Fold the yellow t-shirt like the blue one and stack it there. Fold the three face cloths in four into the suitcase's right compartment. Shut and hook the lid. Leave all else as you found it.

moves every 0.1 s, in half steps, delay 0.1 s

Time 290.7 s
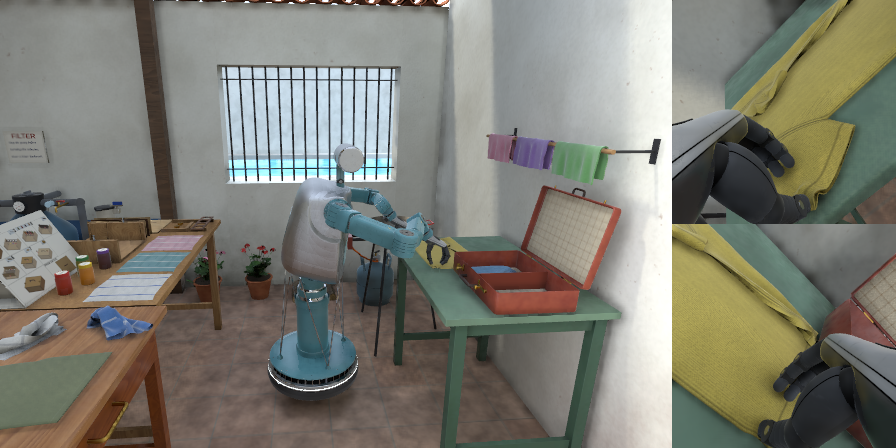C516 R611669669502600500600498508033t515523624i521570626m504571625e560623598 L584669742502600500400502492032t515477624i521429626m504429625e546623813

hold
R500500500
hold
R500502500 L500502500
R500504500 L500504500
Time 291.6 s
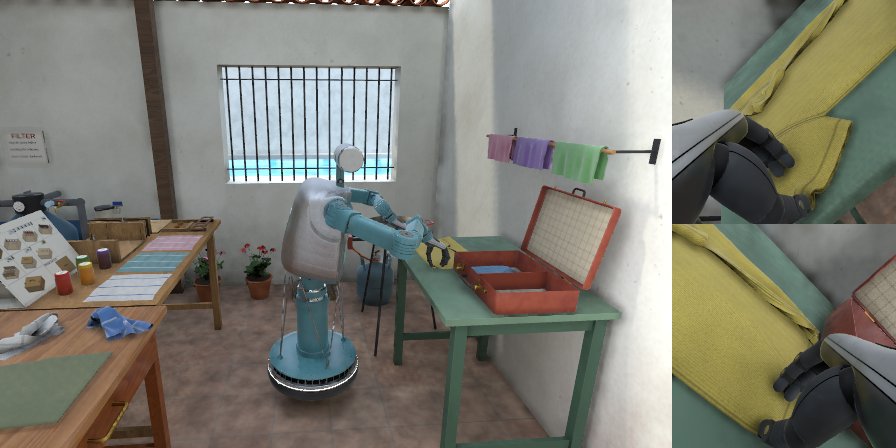C516 R611671669503600500600497508032t515523624i521570626m504571625e560624598 L584671742504600500400504493032t515476624i521429626m504429625e546624813

Li500501500
L500508500
hold
Lt500501500i500500499
hold
Rt501502500i500499500m500499500 Lt500501500i500501499
R502508500t501506500i500494500m500495500 L502506502t500496500i500503500m500505500
R506508499 L504506501
R508506501t501506500i500494500m500495500 L506506501m500505500
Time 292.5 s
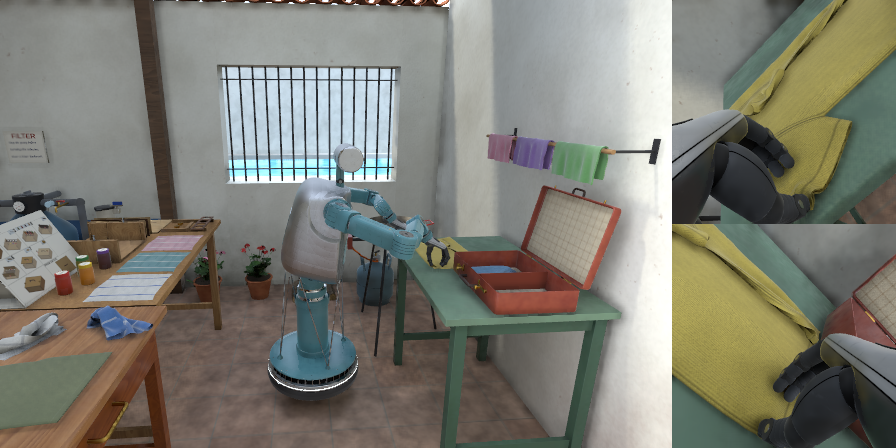C516 R611671669503600500600497508030t515524625i521569626m504569625e560624598 L584671742503600500400503493030t515476624i521431625m504430625e546624813

R508506501t500506500i500494500m500495500 L508506501t500496500i500503500m500505500
R506506501t500505500i500494500m500495500 L508504501t501495500m500505500
R506506501t500506500i500494500m500495500 L508504501i500503501m500505500
R508506499t500506500i500493500m500495500 L508506501t500495500i500503501m500505500
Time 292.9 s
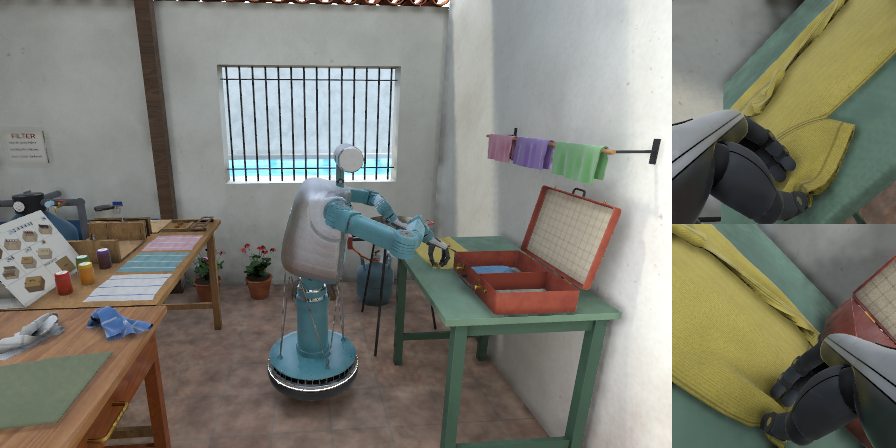C516 R613670669503600500600497508016t515530625i521561626m504562625e560624598 L585671742503600500400503493021t515472624i521435625m504437625e546624813

R508506499t500506500i500493500m500495500 L506506501t500496500i500504500m500505500
R506508499t500507499i500493499m500494499 L506504501t500495500i500505500m500505500
R506508501t500507500i500492499m500494500 L506506501t500495500i500505500m500505500
R506506499t500507499i500493498m500495500 L506506501t500495500i500505500m500505500
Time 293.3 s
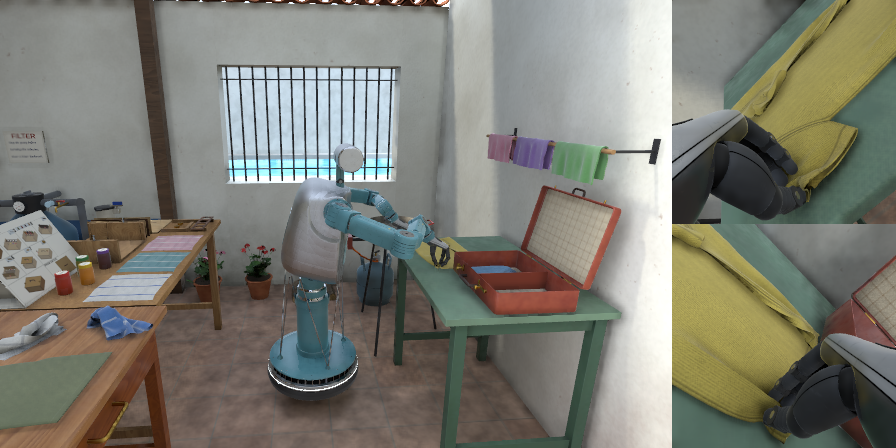C516 R614670669503600500600497508004t515536625i521554626m504556625e560624599 L587671742503600500400503493011t515467625i521440625m504443625e546624813

R508508499t501502499m500495500 L506506501t500495500i500505500m500505500
R506508499500500500500i500498499m500494499 Lt500494500i500505500m500505500
Rt501511497i499495498m501497498 Lt500494500i500506500m500505500
Rt502522493i498490496m501496497 Lt500493499i500506499m500506499
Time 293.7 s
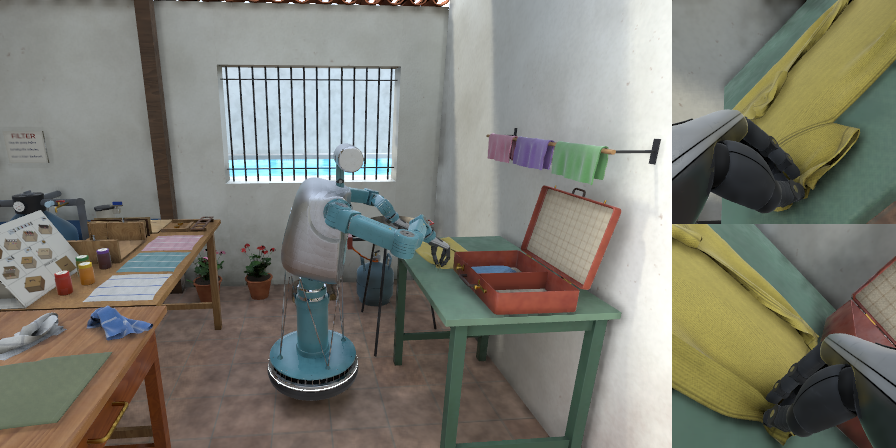C516 R615670669503600500600497508001t514535625i522551625m504551626e561624599 L588671742504600500400504493001t515463625i521446626m504448626e546624812

Rt504531487i498483492m501493495 Lt500492499i500506498m500501499
Rt504532486i498481491m501491495 Lt501490497i500506498m500503498
R502508498 Lt502480492i499513495m501506497
Lt503471486i498519491m501510495
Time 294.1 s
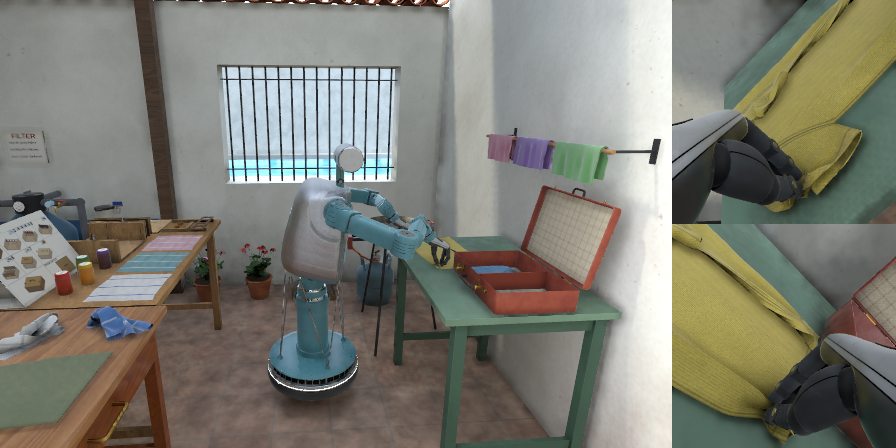C516 R615670670503600500600497509000t514537625i520552626m505551625e561624599 L588670742504600500400504493000t515461626i522448626m504450625e546624812

Lt503470485i497520490m501510495
Rm499491495 Lt504471486
L502506502m502509495
hold
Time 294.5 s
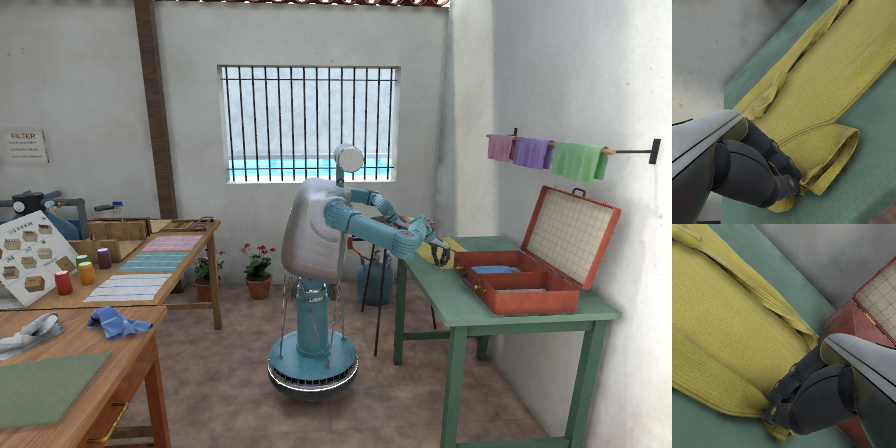C516 R615671669503600500600497508000t514538625i521551626m505551625e561624599 L588671742504600500400504493000t513452622i521452625m503454624e546624812

R502506498 L504498500t505481490
R504500500 L516478502500498502500
R508492499500500502500 L533456504
R510486501 L539446503500498502500
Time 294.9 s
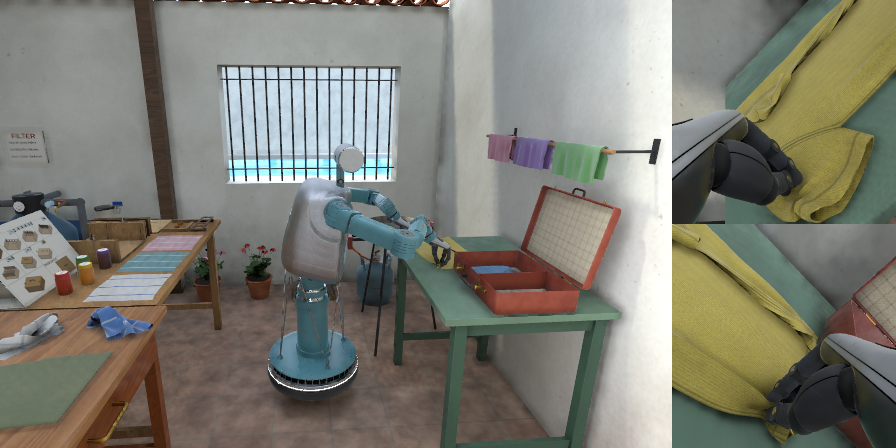C516 R616670669503600500600497508000t514538625i521551626m504551625e561624599 L590668742503600500400503492000t514451622i521452624m504454624e547623812

R510484501 L539448503i498516492
R510484501 L541450505
R510486501 L537456504t503487494i498510495m500503498
R506492501 L520474502t503488495
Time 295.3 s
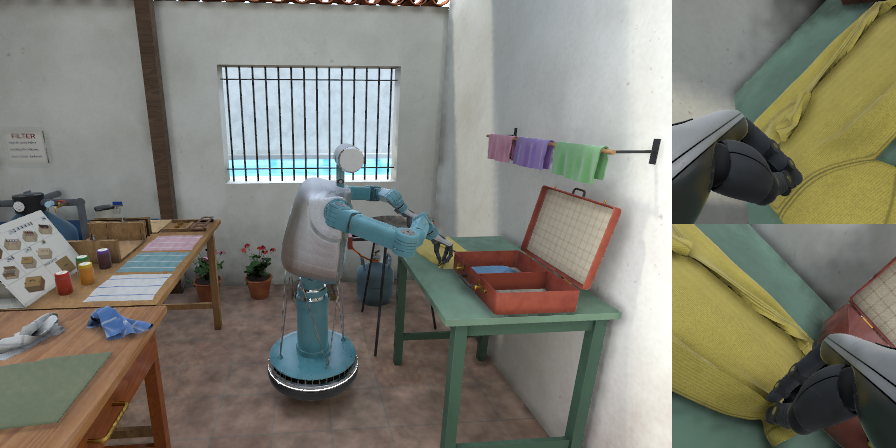C516 R618667669502600500600498508000t513538625i521551626m504551625e561622600 L599657743502600500400502491000t513451622i521452624m504453624e550618811

Lt504487494i499511495
Lt505488495i500511495m501503498
Lt503495498i501506498m501501500
Lt502502500i502502500m500498501
Lt501506501i502499501m499497502
